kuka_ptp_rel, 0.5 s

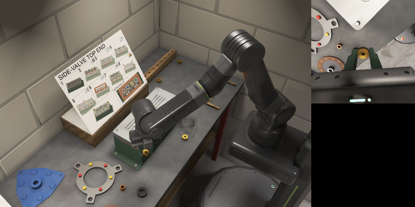R joints -59 42 75 0 63 -83, 398 438 166, 0 0 -100, -62 -79 0, 27. Torso joints 463. Base. Camera -27 995 1149, 39 -58 -71, -82 -57 0

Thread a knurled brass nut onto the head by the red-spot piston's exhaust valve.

PTP_REL {A1 5.96, A2 0.39, A3 -2.40, A4 -0.10, A5 2.17, A6 -17.74}
GRIP(0.4)
